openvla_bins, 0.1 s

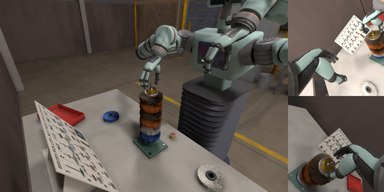R 29 -48 631, 0 88 47, -71 33 -62, 51, tips 13 7 105, 20 71 106, 6 71 105. L 212 -80 451, 0 89 46, 88 -21 42, 52, tips 13 -7 105, 20 -72 105, 5 -72 105. Base. Camera 585, 0 -89 -46

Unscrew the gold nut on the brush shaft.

128 130 129 128 128 128 121 128 132 128 128 124 128 128 124 128 128 128 128 128 128 128 168 128 128 128 128 128 128 128 128 128 128 128 128
